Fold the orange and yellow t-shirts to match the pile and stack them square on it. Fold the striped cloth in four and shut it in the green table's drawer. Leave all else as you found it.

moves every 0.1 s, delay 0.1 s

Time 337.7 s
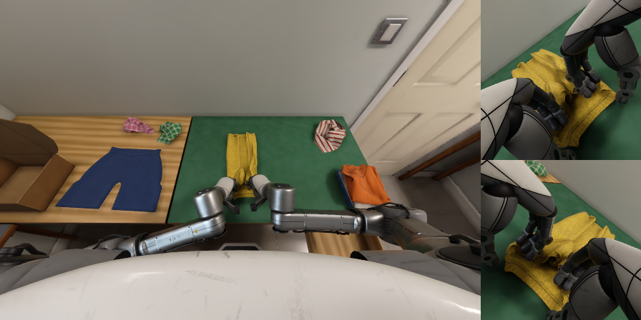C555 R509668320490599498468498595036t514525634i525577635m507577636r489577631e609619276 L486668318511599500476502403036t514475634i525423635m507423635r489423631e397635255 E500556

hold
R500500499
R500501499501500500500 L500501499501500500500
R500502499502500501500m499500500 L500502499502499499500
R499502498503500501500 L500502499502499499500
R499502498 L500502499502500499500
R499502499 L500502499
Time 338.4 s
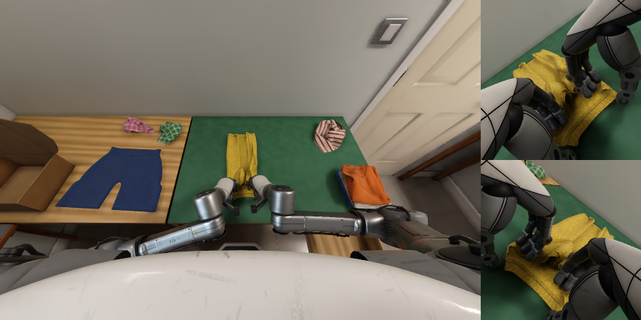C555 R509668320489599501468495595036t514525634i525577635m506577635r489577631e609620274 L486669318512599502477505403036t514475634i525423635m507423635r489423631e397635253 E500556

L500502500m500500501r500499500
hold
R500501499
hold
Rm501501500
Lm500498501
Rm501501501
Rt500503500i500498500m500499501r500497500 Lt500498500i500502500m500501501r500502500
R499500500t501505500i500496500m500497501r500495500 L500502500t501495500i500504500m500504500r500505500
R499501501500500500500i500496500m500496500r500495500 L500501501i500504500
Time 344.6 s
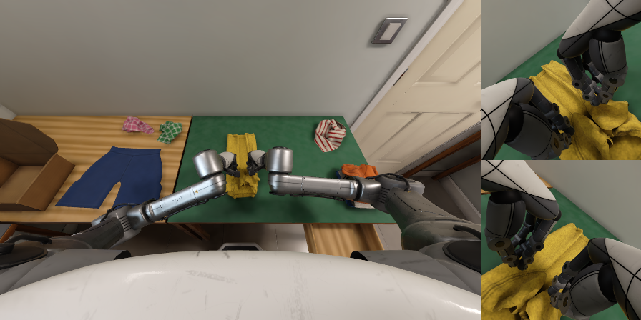C555 R508653340489599490469506595000t518547632i526557636m506558634r489555631e606608294 L487653338511599491477494403000t518453632i527444636m506444635r489445631e401630277 E500556

R500499507 L499499507 B492499500
R500499509 L500499509 B490499501
R500499510 L500499510 B489500501
R499498511 L499499510 B488499501
R499499512 L499499511 B487499500
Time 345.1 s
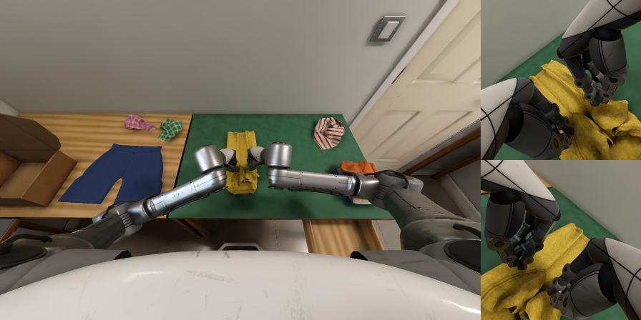C555 R508653345489599490469506595000t518547633i527556636m506558635r489555631e605607297 L486653343511599491477494403000t518453632i527444636m506444635r489445631e401629280 E500556

R499500513 L499499513 B485499500
R500499513 L500499515t500499500i499502500 B485499500
R499498514 L499499515 B484499501
R499499516 L499499515 B484499501
R499500516e496494509 L499499516 B483499501
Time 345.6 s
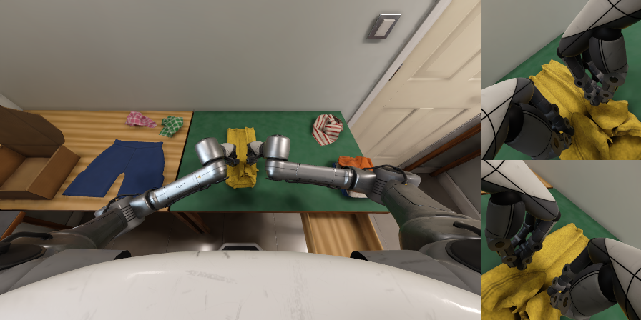C555 R507653352489599490469506595000t518547633i527556636m506558635r489555631e604606300 L486654350511599491477494403000t518454632i527445636m506444635r489445631e402627284 E500556

R499499516e496493509 L499499516 B482499501
R500499516e496494509 L499499516 B482499501
R499498516e495496508 L499499516 B482499500
R499498517i499498499e495496508 L500498517 B482499500
R499499517e494495508 L500499517 B482499501
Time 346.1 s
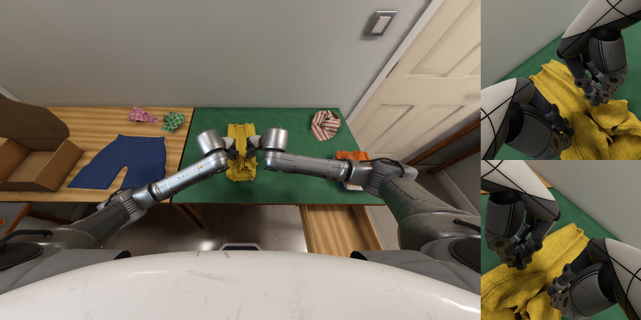C555 R507653361489599490469506595000t518547633i527556636m506558635r489555631e602603304 L486654359511599491477494403000t518454632i527445636m506444635r489445631e404625289 E500556

R500499515e495496507 L499499516 B483499501
R500499515e494496507 L499499515 B483499501
R499499515500501501500e494497507 L499499515 B484499500
R499499515e494496507 L500499514 B484499501
R500499513 L500499513 B485499501
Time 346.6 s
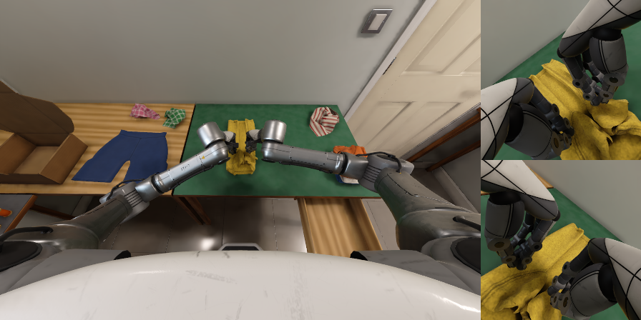C555 R507653369489599490470506595000t518547633i527556636m506558635r489555631e599601308 L485654367511599491477494403000t518454632i527445636m506444635r489445631e405622294 E500556

R500498513501500500500 L499499512t500499499 B486499501
R500499511 L499498511 B488499500
R499499510 L499499511 B488499500
R500500509 L499499510500501500500 B489500500
R499499508 L499499508 B491500500
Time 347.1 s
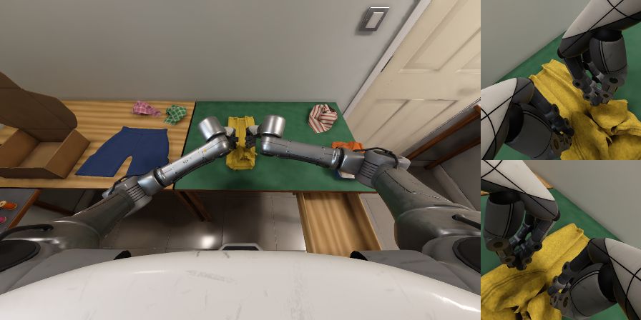C555 R506653376489599490470506595000t518547633i527556636m506558635r489555631e597599310 L485654374511599491476494403000t518454632i526445636m506444635r489445631e407620297 E500556

R499499506 L499499506 B493500500
R499499505 L500499505 B494499501
R500499504 L500499504 B495499501
L500499502 B496500500
R500499500
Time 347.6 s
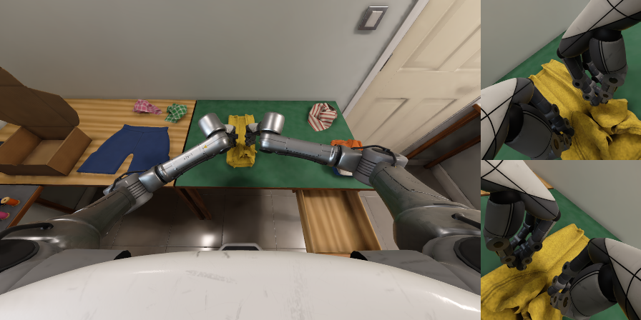C555 R506653379489599491470505595000t518547633i527556636m506558635r489555631e595599311 L485654377511599491476494403000t518454632i526445636m506444635r489445631e408618299 E500556

hold
hold
hold
hold
hold
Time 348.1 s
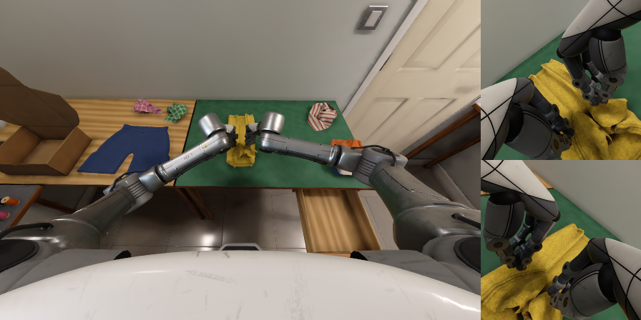C555 R506653379489599491470505595000t518547633i527556636m506558635r489555631e595599311 L485654377511599491476494403000t518454632i526445636m506444635r489445631e408618298 E500556

R500499499
hold
L500499500
Li500499500
hold
R500499499500499500500t500501500i500499500 L499499498t500499499r500499500
R501498499501497500500t499495500i501504500m500505500r500505501 L498499497t499506501i502492502m501494501r500493501
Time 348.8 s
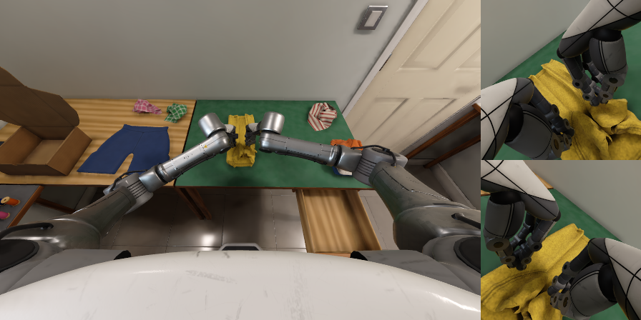C555 R506653379489599491470505595000t518547633i527556636m506558635r489555631e595599311 L485654377511599491476494403000t518455632i526445636m506444635r489445631e408618299 E500556

R502497499502494500500t497485501i501511500m500511500r500513501 L496498495500501501500t497517501i502482503m501485501r500489500
R502497498503491500500t497480500i500514500m500514500r500517500 L494498494t496522501i502478502m500487500r500480500
R502497498503490500500t497485500i500515500 L493498493500501501500i500481501m500486500
R503497499503489500500i498509500r500507500 L492498493500502501500i499490498
R503497499504488501500t500498501 L493497493501502502500t500502500i498496498
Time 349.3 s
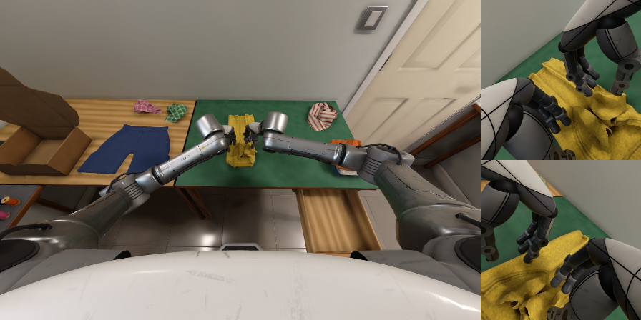C555 R507653379490599493457502590029t515527633i527573636m506573635r489573631e598597311 L483653375510599491474494404036t514477633i527423638m507426635r489424631e406618297 E500556

R503497499504487501500i499500500r500501500 L492498492500502502500
R504498498504486500500 L491498491500502501500t500499501i499500499
R503498499504486500500m500501500 L490498491500502501500
R503498499504486501500t500501500i499499499 L490498491500502502500
R503498498505485501500 L490498491500502502500t500499500i500501500
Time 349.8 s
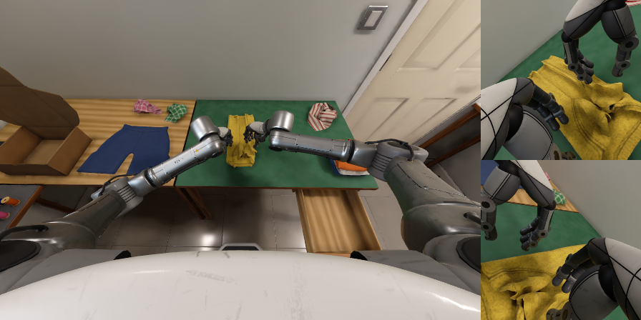C555 R509652379491600498437496578031t515526634i526574636m506574635r489574631e602592311 L478652371507599491471494404039t514477634i525422636m507423635r489423631e401618295 E500556

R504498498505484501500 L490498491500502502500t500499500i499501499
R504499499505484501500 L489498491500502502500t500499500
R503500498504483501500 L488498490500502502500
R504500498503483502500 L488498490500502501500
R504500498502483503500e500467515 L488498491500502501500
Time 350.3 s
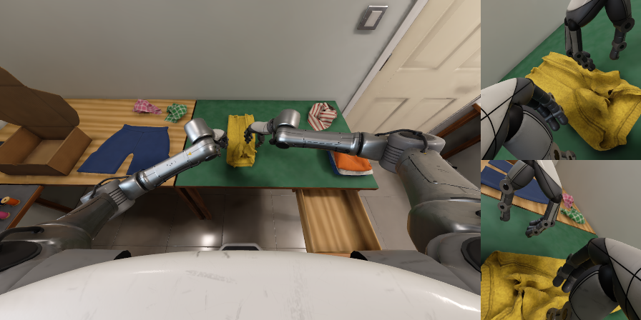C555 R511652379488599504416488553030t515527634i525573635m506574635r489574631e606581314 L472652366503600492468493406037t514476634i524423635m507423635r489423631e394617292 E500556

R505501499502484504500e497464517 L489498491500502501500
R505502499502484504500e493464518 L489499491500503501500
R505503499502484503500 L488499491
R504503499502484503500 L488498491500502500500
R501503498502484503500 L489498491500502500500
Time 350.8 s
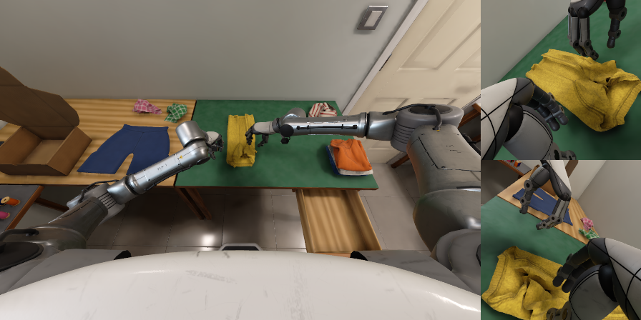C555 R513654379482598504406481529030t515527634i525573635m506574635r489574631e605569320 L467652363502600492464493407037t514476634i524423635m507423635r489423631e390616289 E500556

R501504497502485503500 L489499492
R501505498501487503500 L490499492500502500500
R501507499501490502500 L490499493
R500509499500494501500 L491498493500502500500
R500511499500497500500 L491499494
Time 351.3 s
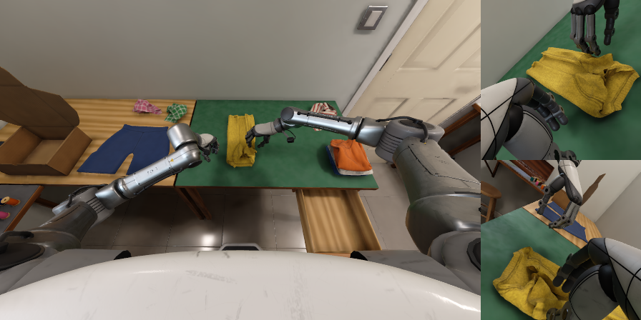C555 R513657379476597502403476507030t515527634i525573635m506574635r489574631e603579318 L461651359501600492462493408037t514476634i524423635m507423635r489423631e384615284 E500556

R500512499500498500500 L491499494500501501500
R500511499e491508502 L492499494500501501500
R500511498500499500500 L493499495
R500510499 L495499495500501500500
L497499497
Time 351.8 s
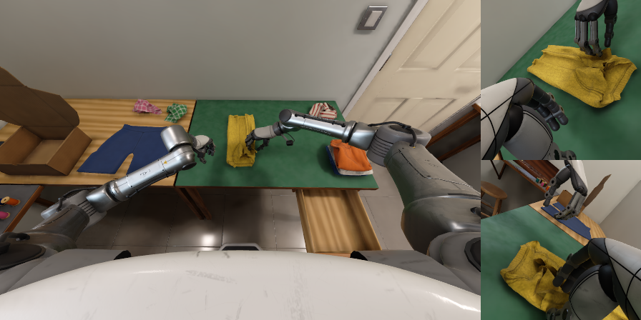C555 R513664379476597501403476504030t515527634i525573635m506574635r489574631e599584318 L457651356500600492460493409037t514476634i524423635m507423635r489423631e379614281 E500556

hold
hold
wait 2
R500500498t500499500r500499500
R500501497t500503500i500497500m500497500r500496500
R500502497500499500500t501504500i500496500m500496500r500495500
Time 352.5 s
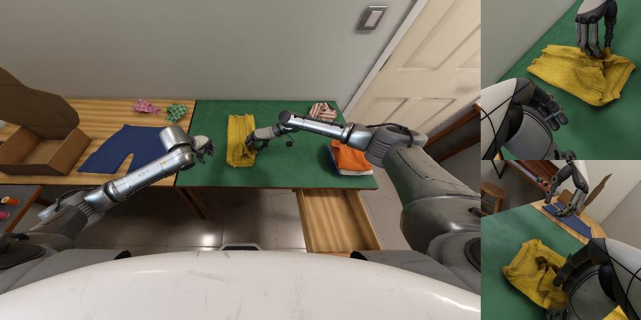C555 R513664379476597501403476504029t515527634i525573635m506573635r489573632e599585318 L457651356500600492459493409037t514476634i524423635m507423635r489423631e379613281 E500556

R500502497i500496500m500496500r500495500
R499502496t501503500i500496500m500496500r500495500
Rt500503500i500496500m500496500r500494500
Ri500496500m500495500r500494500
Rt500503500i500495500m500495500r500494500
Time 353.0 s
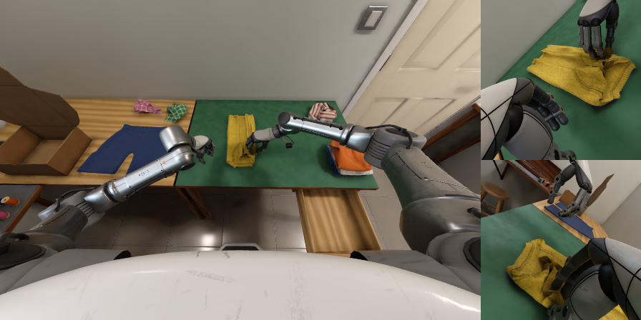C555 R513665378476597501403476503018t516533634i525566635m506567635r489565632e599585317 L457651356500600492459493409037t514476634i524423635m507423635r489423631e379613281 E500556

Rt500503500i500495500m500495500r500494500
Rt501504500i500495500m500495500r500494500
Ri500495500m500495500r500494500
Rt501504500i500495500m500495500r500494500
Ri500495500m500495500
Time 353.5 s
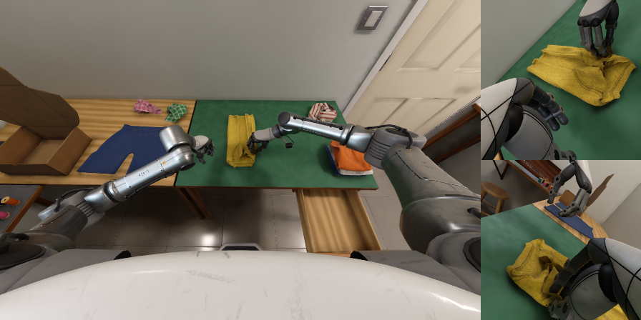C555 R513665378476597501403476503006t516537634i525559636m506559635r489555632e599585317 L457651356500600492459493409037t514476634i524423635m507423635r489423631e379613281 E500556

Rt501504501i500494500m500495500r500497499
Rt501504500i500494499m500495500
Rt501506500m500495500
Rt501505499i499497499m500498499
Rt502519494i497490496m499494496
Rt504533486i495482492m499490494
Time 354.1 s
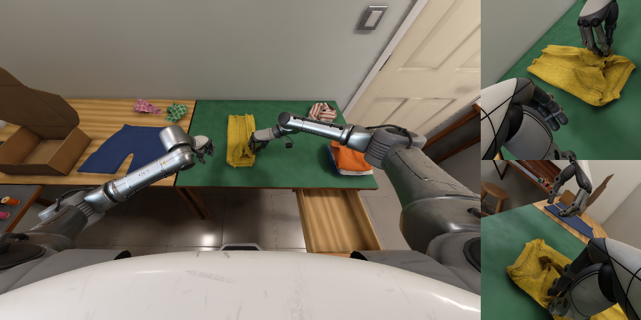C555 R513665378476597501403476503000t516538636i525554636m507555637r489551631e599585317 L457651356500600492459493409037t514476634i524423635m507423635r489423631e379613281 E500556

Rt506542479i493477489m499487493
Rt506542479
Rt506541479
Rt506541479m499487493
Rt505541479
R499498499501500499500t505541479
R497496499501500498500t505541479
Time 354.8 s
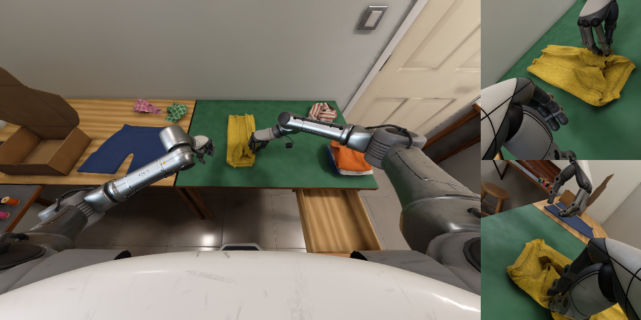C555 R513665378476597501403476503000t517540635i526553635m505553636r489551631e599585317 L457651356500600492459493409037t514476634i524423635m507423635r489423631e379613281 E500556

R494493499500501496500t505541479
R492490499500501495500t505541479
R491489500500501495500t505541479
R490489500500501495500t505541479
R488489500500501494500t505541479e488481514
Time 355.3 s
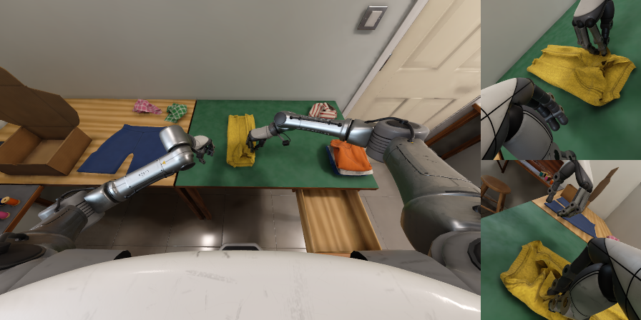C555 R510662378482598501402482505000t517541635i526553635m505553636r489551631e598580320 L457651356500600492459493409037t514476634i524423635m507423635r489423631e379613281 E500556

R487488500500501493500t505541479
R486488501500501492500t505541479
R485489500499501492500t505541479
R484491500499501491500t505540479
R484494500500501491500t505540479
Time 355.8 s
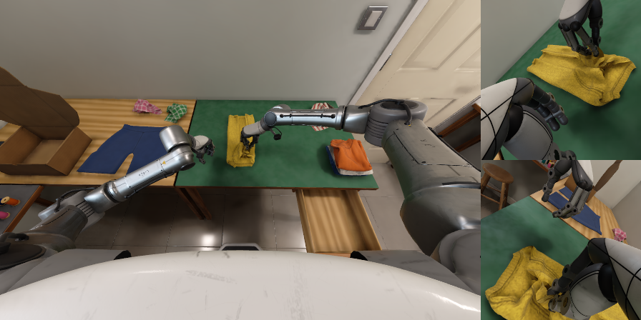C555 R504657379494600501400494506000t517541635i526553635m505553636r489551631e591570327 L457651356500600492459493409037t514476634i524423635m507423635r489423631e379613281 E500556

R483497501500501491500t505540479
R483499501499502491500t505540479
R483500501499502491500t505540479
R485502500500501491500t505540479
R486504500500501492500t505540479
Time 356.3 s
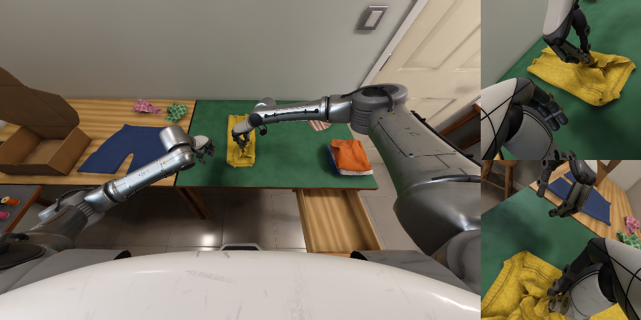C555 R496656380510599499401510509000t517541635i526553635m505553636r489551631e579564333 L457651356500600492459493409037t514476634i524423635m507423635r489423631e379613281 E500556

R488504500500501493500t505540479e472497507
R490504500500501494500t505540479e474498506
R491504500500501494500t505540479e478501503
R493503499500500496500t505540479e484504501
R497501499t505540479
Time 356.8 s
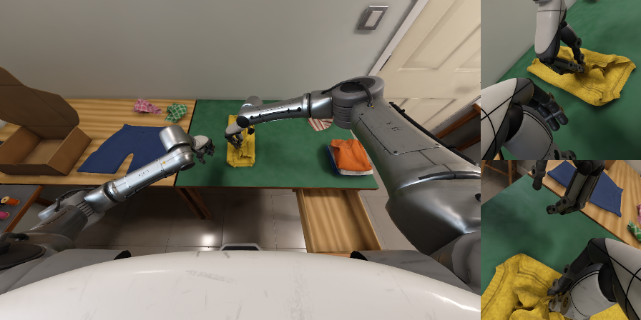C555 R491659380523597498403523511000t517541635i526553635m505553636r489551631e567563336 L457651356500600492459493409037t514476634i524423635m507423635r489423631e379613281 E500556

Rt505540479
Rt505540479
Rt505540479
Rt505540479
Rt505540479
Rt505540479
R502499499t505540479
Rt505540479
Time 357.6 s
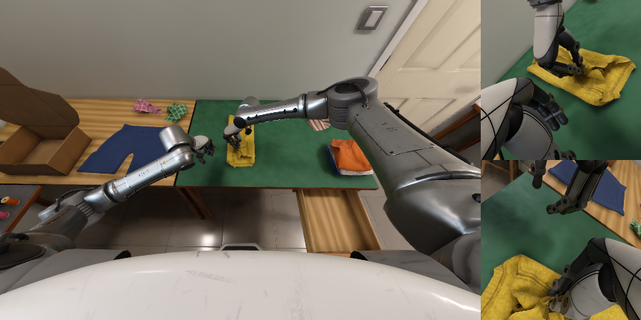C555 R490659380524597498404524510000t517541635i526553635m505553636r489551631e565563336 L457651356500600492459493409037t514476634i524423635m507423635r489423631e379613281 E500556

Rt505540479
Rt505540479
Rt505540479
Rt505540479
R499500498500501499500t505540479
R497502498500501498500t505540479
R495504499500502497500t505540479
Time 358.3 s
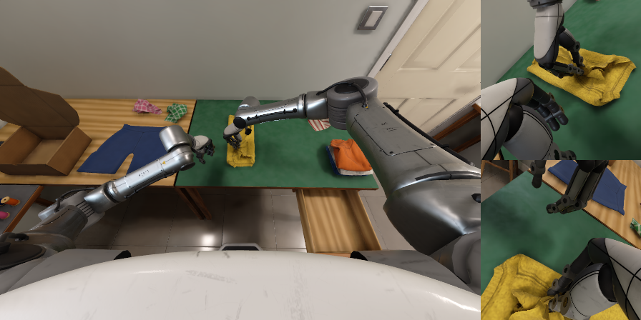C555 R490660380525597497404525511000t517541635i526553635m505553636r489551631e565563336 L457651356500600492459493409037t514476634i524423635m507423635r489423631e379613281 E500556

R495504500500502496500t505540479
R494504500500502496500t505540479
R495503499500502497500t505540479
R497502499500501498500t505540479
R499500499t505540479
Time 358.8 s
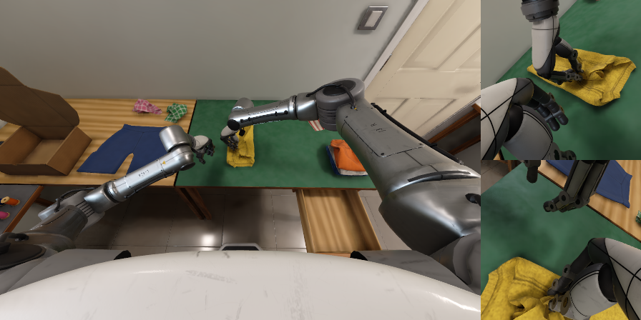C555 R487662380531595496406531514000t517541635i526553635m505553636r489551631e559564336 L457651356500600492459493409037t514476634i524423635m507423635r489423631e379613281 E500556

R500499499500500500500t505540479
Rt505540479
Rt505540479
Rt504534484i494483492m500492495r500503501
Rt501513493i498502499m501506498r500509501
Rt498490499i499518501m501518500r500520501
Rt497482500i501521500m501523501r500524501
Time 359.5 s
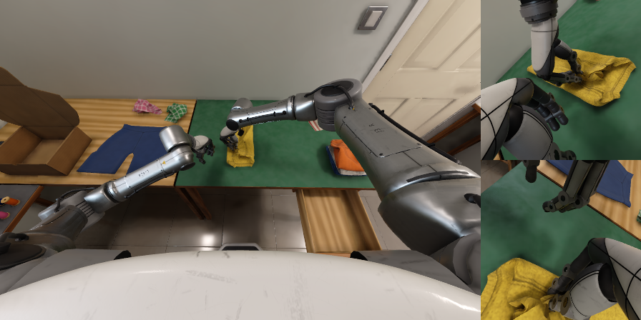C555 R487662381531595495406531514000t517542634i526555636m505555635r489555632e558565336 L457651356501600492459493409037t514476634i524423635m507423635r489423631e379613281 E500556

Rt496478501i499520499m501517500r500515499
Rt498490501i499509499m500508500r500507499
Rt500498500i499502500
Ri500499500
Rm500499500
